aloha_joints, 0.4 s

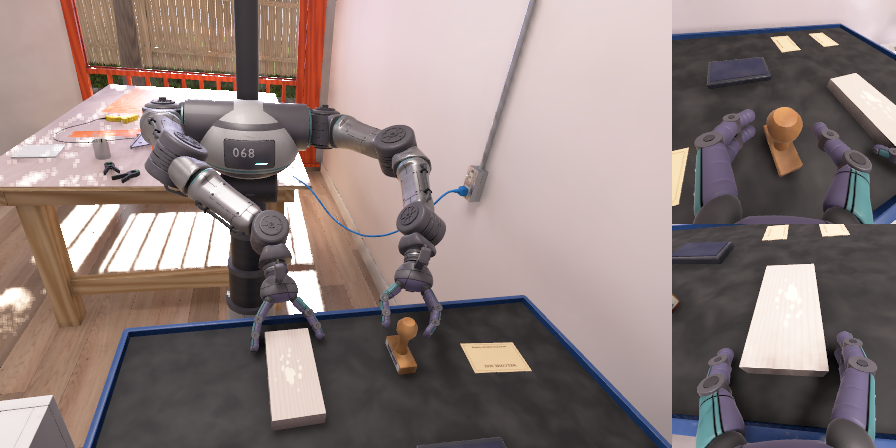R joints 94 -8 58 51 48 43 -1, 543 40 975, 84 9 -53, 11 -99 0, 83, tips 0 -49 96, 8 48 97, -8 48 97. L joints 98 33 59 52 -28 -15 47, 585 202 1023, 80 -37 -47, -42 -91 0, 47, tips 0 30 96, 8 -29 97, -8 -29 97. Torso joints 357. Camera 938 -18 1397, -84 24 -49, 22 97 10
[1.714, 0.573, 1.022, 0.912, -0.491, -0.262, 0.817, 0.57, 0.000, 0.030, 0.096, 0.008, -0.029, 0.097, -0.008, -0.029, 0.097, 1.633, -0.136, 1.017, 0.897, 0.837, 0.744, -0.020, 1.00, 0.000, -0.049, 0.096, 0.008, 0.048, 0.097, -0.008, 0.048, 0.097, 0.357]

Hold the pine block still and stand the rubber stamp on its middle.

[1.713, 0.573, 1.023, 0.911, -0.491, -0.263, 0.816, 0.46, 0.000, 0.025, 0.096, 0.008, -0.025, 0.097, -0.008, -0.025, 0.097, 1.633, -0.136, 1.018, 0.897, 0.837, 0.744, -0.019, 0.90, 0.000, -0.044, 0.096, 0.008, 0.043, 0.097, -0.008, 0.043, 0.097, 0.357]
